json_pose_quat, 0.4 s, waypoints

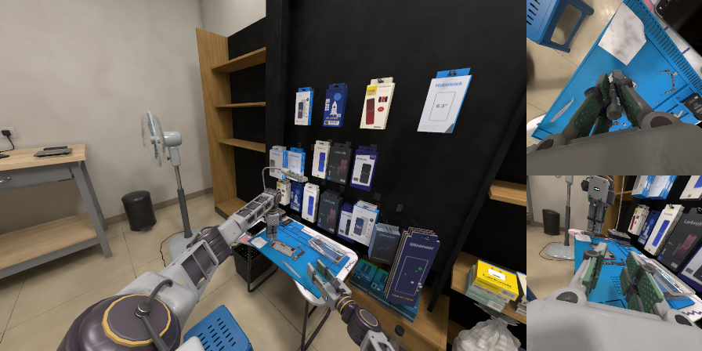R 627 330 80, 38 92 -4, 93 -38 0, 34. L 650 609 77, 0 0 -100, 54 84 1, 9. Camera 89 71 692, 64 69 -34, 73 -68 0
{"right": {"position": [0.627, 0.330, 0.080], "rotation": [0.386, -0.598, -0.402, -0.576], "gripper": 0.034}, "left": {"position": [0.650, 0.609, 0.077], "rotation": [0.002, 0.279, 0.960, 0.002], "gripper": 0.009}}

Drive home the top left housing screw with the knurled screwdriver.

{"right": {"rotation": [0.386, -0.598, -0.401, -0.576]}, "left": {"position": [0.650, 0.608, 0.077], "rotation": [-0.001, 0.582, 0.813, 0.006], "gripper": 0.001}}
